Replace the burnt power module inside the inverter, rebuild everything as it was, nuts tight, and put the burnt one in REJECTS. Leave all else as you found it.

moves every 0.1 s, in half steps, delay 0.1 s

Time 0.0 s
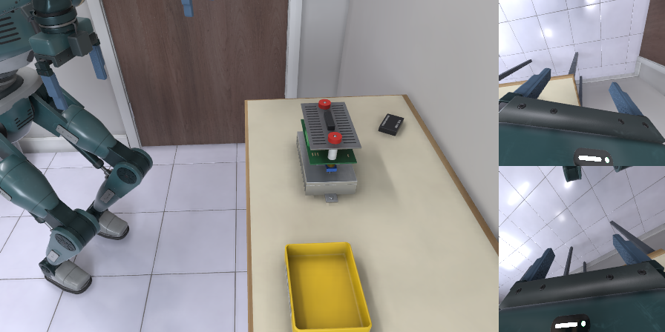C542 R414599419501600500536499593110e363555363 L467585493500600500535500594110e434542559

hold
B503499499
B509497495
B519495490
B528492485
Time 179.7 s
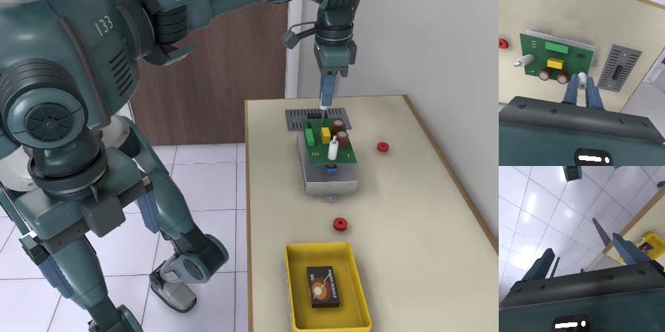C542 R455599319501600500567499574110e387553286 L536611422500600500499500600015e516571492

L501500498
L501500496
L499500494
hold
L500502500
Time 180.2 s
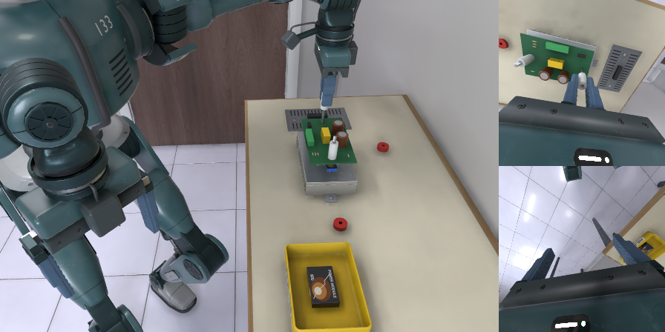C542 R455599319501600500567499574110e387553286 L536611421500600500498499600015e516571492

L499504502
L499504502
hold
hold
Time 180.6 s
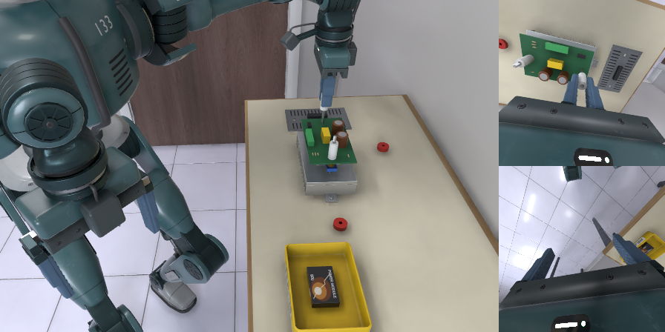C542 R455599319501600500567499574110e387553286 L536611421500600500499500600015e516571492

L500524500
L500546500
L500546500
L500532500
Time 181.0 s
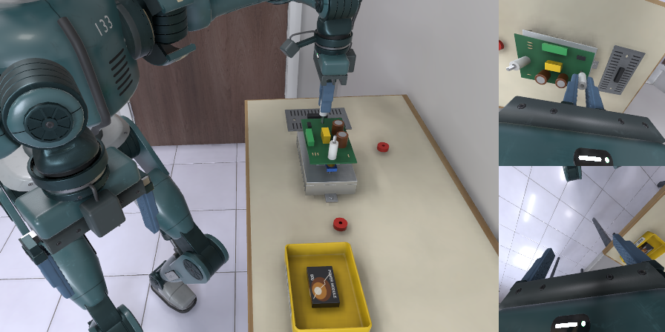C542 R455599319501600500567499574110e387553286 L535617421500600500499500600015e515572493

L500516500
hold
hold
hold
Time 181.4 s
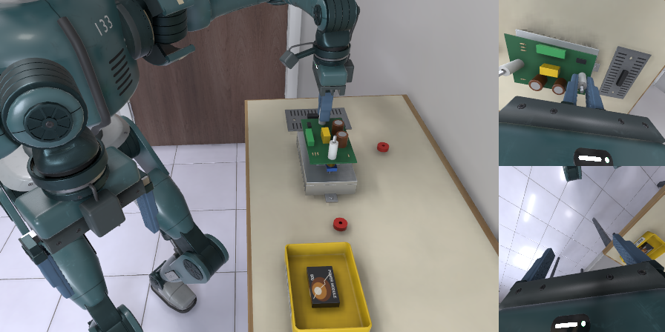C542 R455599319501600500567499574110e387553286 L535620421500600500499500600015e515572493

L500502500500500500513
hold
hold
L500498500
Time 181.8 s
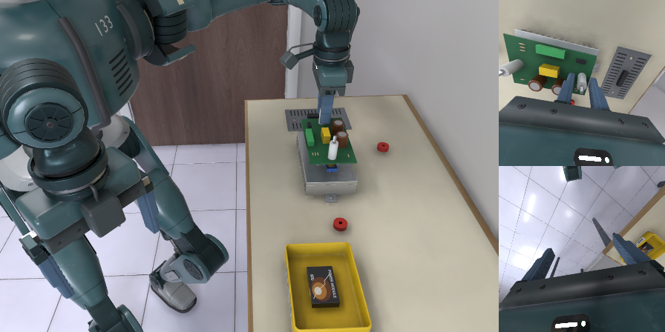C542 R455599319501600500567499574110e387553286 L535621421500600500499500600028e515572493

L500490500
L500476500
L501458498
L500442500
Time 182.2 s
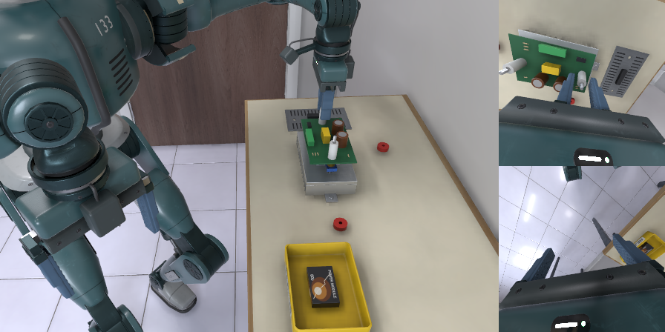C542 R455599319501600500567499574110e387553286 L536616421500600500499500600028e516572493

L502442517
L504458549
L506488575
L508522589
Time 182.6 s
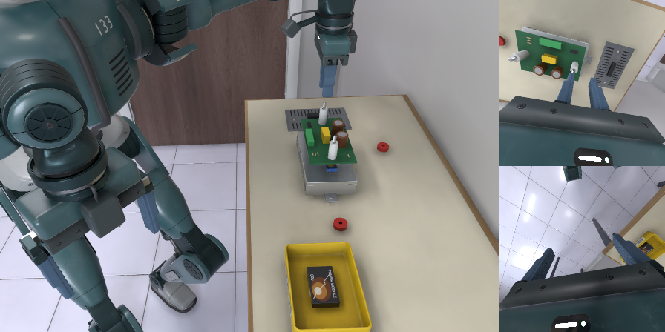C542 R455599319501600500567499574110e387553286 L536607430500600500498500600028e511570498

L508550589
L506568582e433498554
L504582568e443498541
L505592551e460496527
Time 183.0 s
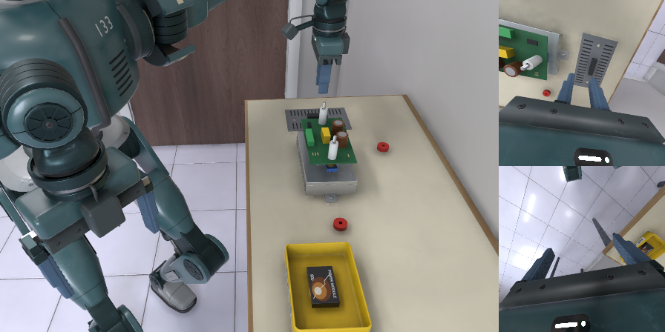C542 R455599319501600500567499574110e387553286 L538621447500600500499500600028e496569510

L505586532e477492515
L502570517e493498505
L501546506
hold
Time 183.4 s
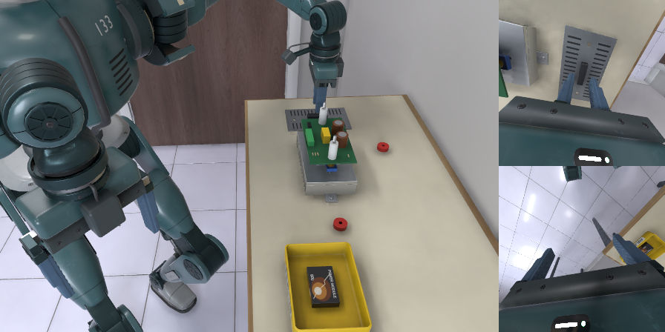C542 R455599319501600500567499574110e387553286 L538636452500600500499500600028e494569512

L500504500500498500500
hold
hold
L500514500
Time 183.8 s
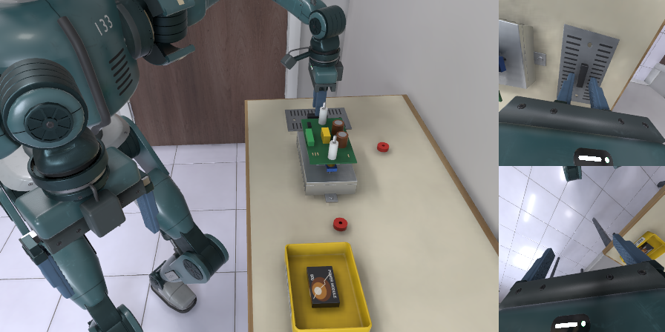C542 R455599319501600500567499574110e387553286 L538636452500600500498500600028e494569512

L500528500
L500528500
L500520500
hold
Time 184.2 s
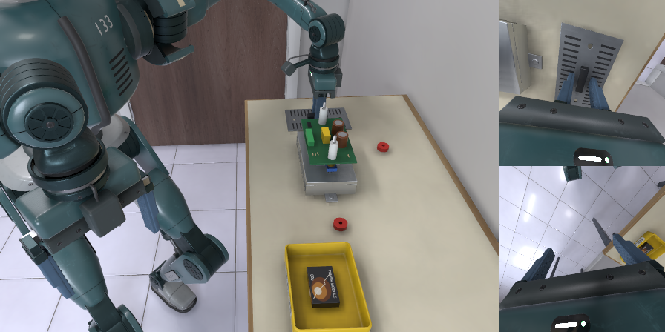C542 R455599319501600500567499574110e387553286 L538641452500600500498500600028e495569511

hold
L500500500
hold
L500500500500500500472
hold
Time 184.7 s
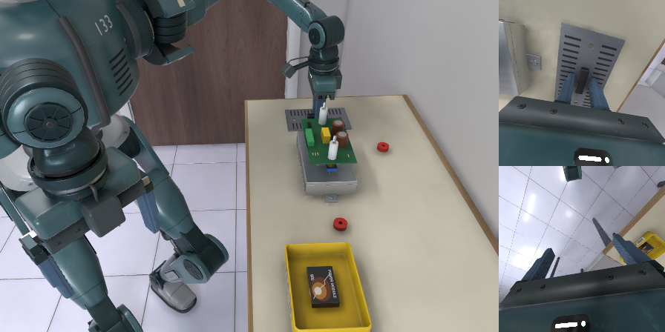C542 R455599319501600500567499574110e387553286 L538642452500600500498500600022e495569511

hold
hold
L500498500
L500482500
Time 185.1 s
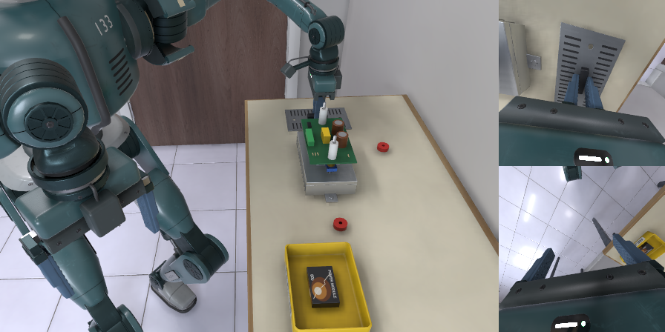C542 R455599319501600500567499574110e387553286 L538642452500600500498500600013e495569511

L500464500
L500442500
L498424499500502500500
L499408489500512500500
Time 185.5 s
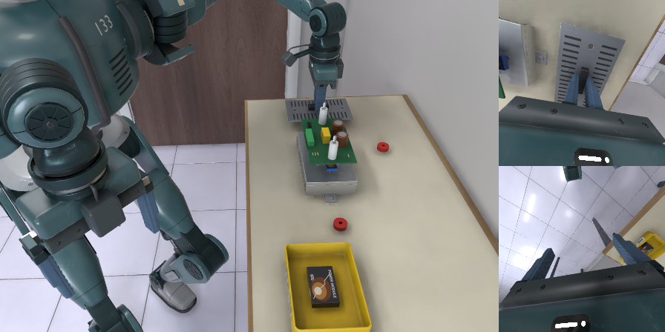C542 R455599319501600500567499574110e387553286 L538630452500600500498500600013e493568512

L497400475500526500500
L498404449500550500500
L495412427500572500500
L495430414501586498500
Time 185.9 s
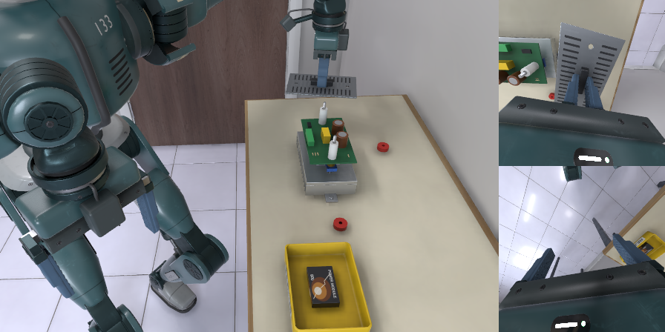C542 R455599319501600500567499574110e387553286 L537610442500600500533500595013e502569507

L495446408501590498500
L496464407500592500500
L496478407500592500500e562500424
Re502498501 L495494405500592500500e555496423
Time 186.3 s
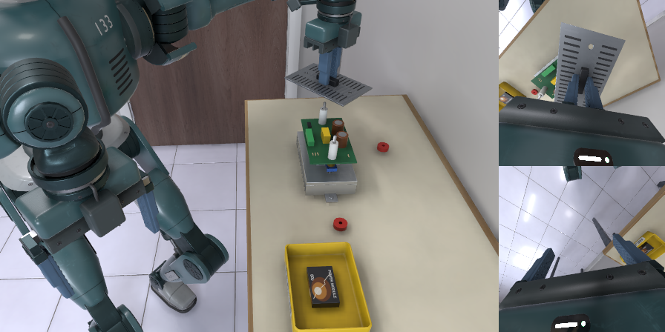C542 R455599319501600500567499574110e387552286 L537601422500600500585500553013e517570491

L494508410500590500500
L496526432498568499500
L498538458498544499500
L500528482500520500500
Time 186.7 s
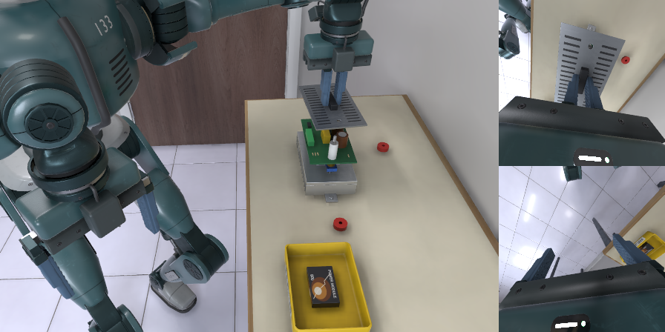C542 R455599319501600500567499574110e387552286 L536606407500600500600500505013e524571479

L499510494500506500500
hold
hold
hold
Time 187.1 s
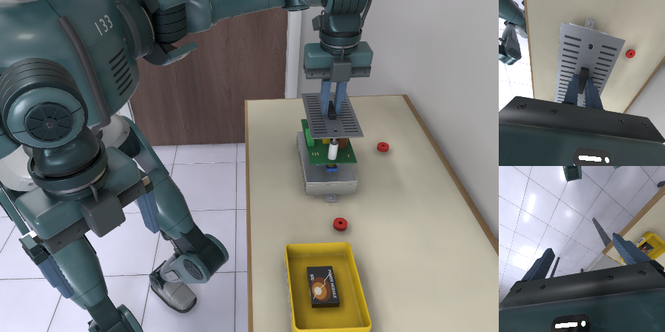C542 R455599319501600500567499574110e387552286 L536607407500600500600500502013e524571478

L500506500
L500516500
L500522500
L500522500
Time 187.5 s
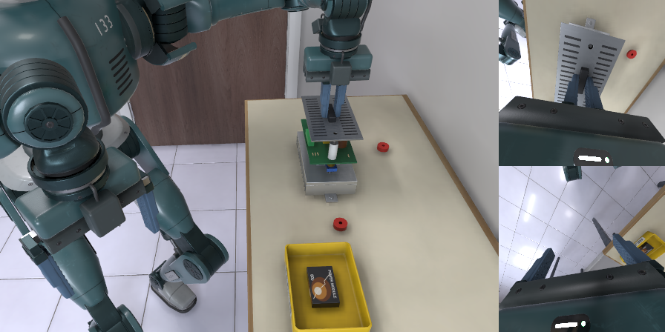C542 R455599319501600500567499574110e387552286 L536610407500600500600500502013e524572479

L500520500
L500518500
L500512500
hold
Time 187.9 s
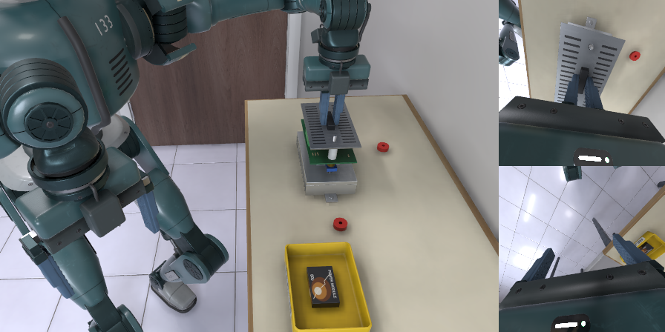C542 R455599319501600500567499574110e387552286 L535614407500600500600500502013e524573479

hold
L500500500
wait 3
L500500500500500500523
hold
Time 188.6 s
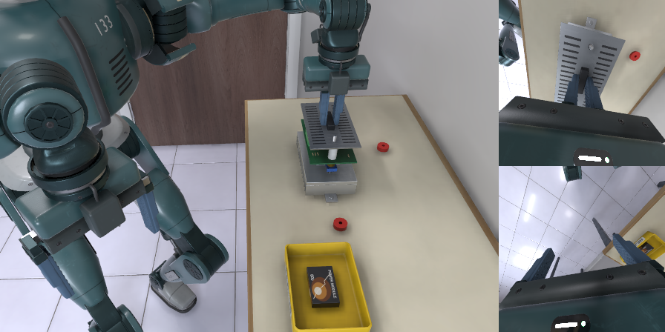C542 R455599319501600500567499574110e387552286 L535614407500600500600500502013e524573479

hold
hold
hold
hold
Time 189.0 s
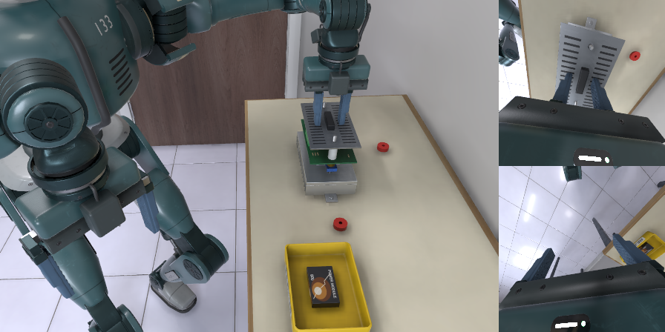C542 R455599319501600500567499574110e387552286 L535614407500600500600500502036e524573479

hold
L500484500
L501464498
L500434484500486500500
L499414466500468500500
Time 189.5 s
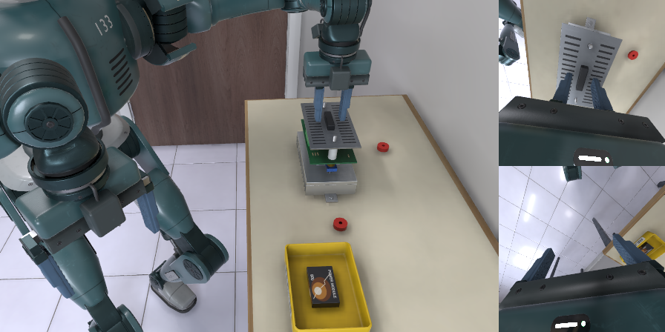C542 R455599319501600500567499574110e387552286 L536608406500600500600500503036e525571477

L501430436499440502500e527472426
L504468410499416502500e525468415
L505512396500402500500e522478407
L505546393500398500500
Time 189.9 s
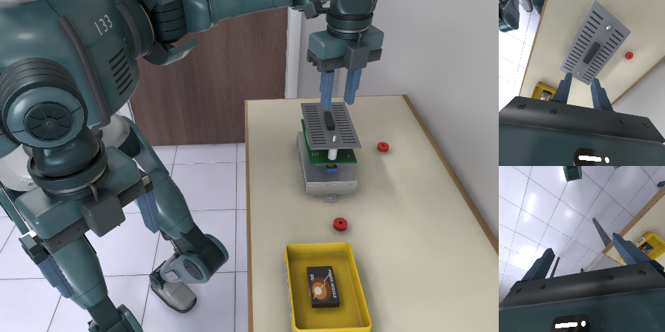C542 R455599319501600500567499574110e387552286 L536597391500600500587500550036e530566460

L504578397500404500500
L503602407500412500500
L503618427500430500500
L503628446497448500500
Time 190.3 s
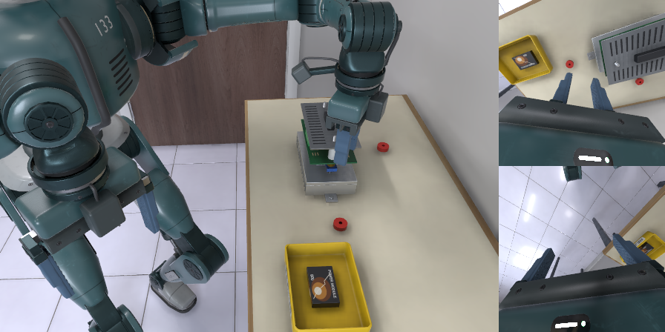C542 R455599319501600500567499574110e387552286 L537614371500600501537499593036e532572443

L502614468497468500500
L501590486498486499500
L501552496498496499500
L498522499
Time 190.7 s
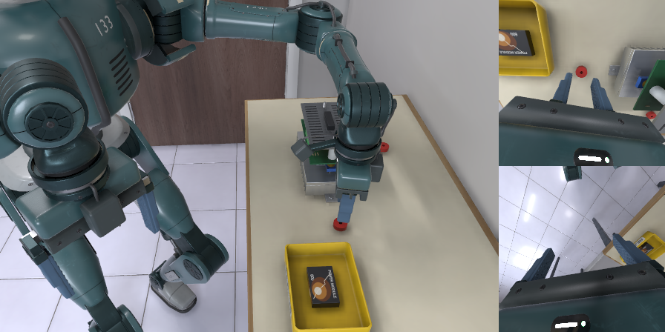C542 R455599319501600500567499574110e387552286 L537635365500600500517500598036e531581439

hold
hold
L502518501
L502534501
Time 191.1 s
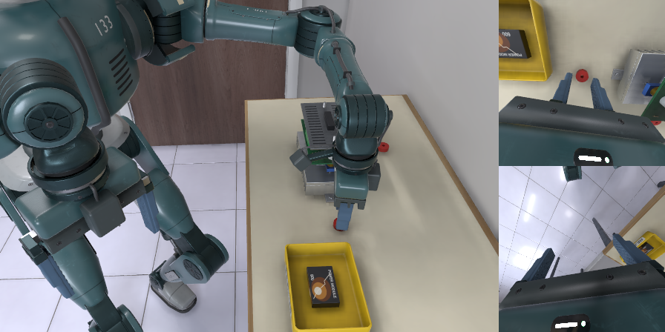C542 R455599319501600500567499574110e387552286 L537637364500600500517500599036e531582439

L500534500
L500522500
L500510500
hold
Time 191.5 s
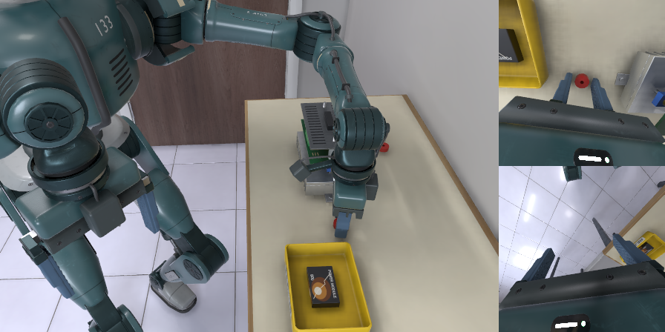C542 R455599319501600500567499574110e387553286 L537643365500600500517500598036e531584439

hold
L500500500500500500482
hold
hold
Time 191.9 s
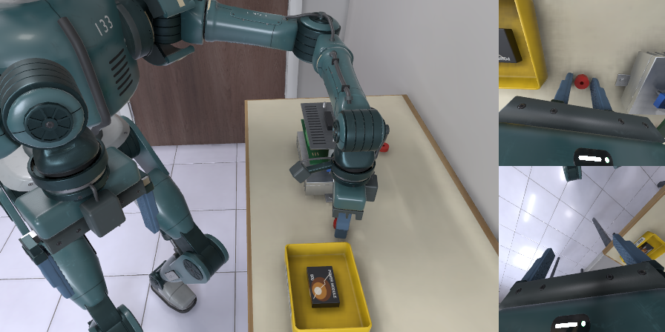C542 R455599319501600500567499574110e387553286 L537643365500600500517500598026e531584439

hold
L500498500
L500482500500500500492
L500464500
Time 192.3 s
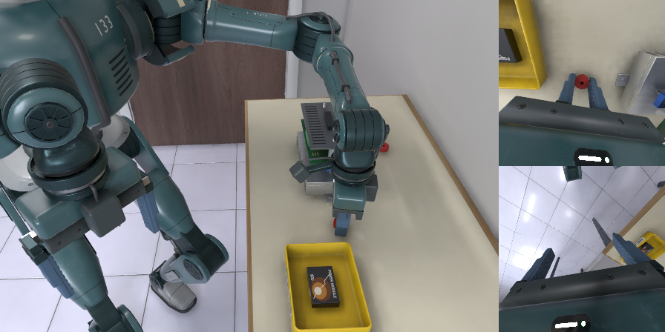C542 R455599319501600500567499574110e387553286 L537642365500600500517500598025e531583439

L500442500
L499424502500498500500
L498406509500492500500
L499400523502484501500e504452514
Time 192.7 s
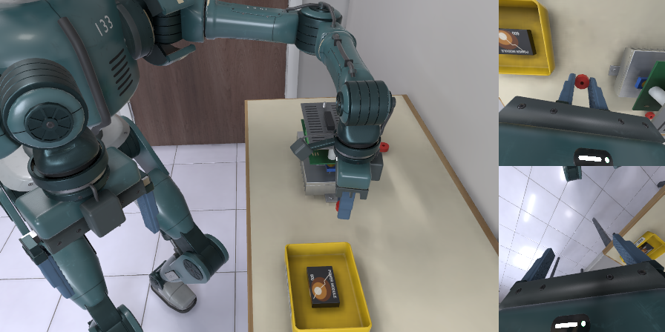C542 R455599319501600500567499574110e387553286 L537626365500600499515501599025e532578440

L498398550502464501500
L497408577502442501500
L498428601500424500500
L497452614500412500500
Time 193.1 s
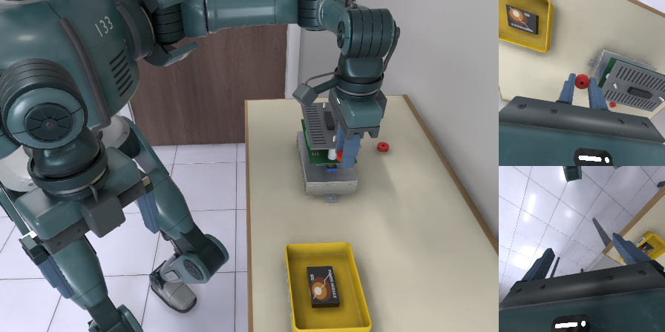C542 R455599319501600500567499574110e387553286 L537607380500600500476501597025e532570453

L497472621502406501500
L495488623502404501500
L497504624502404501500
L496516618500408503500
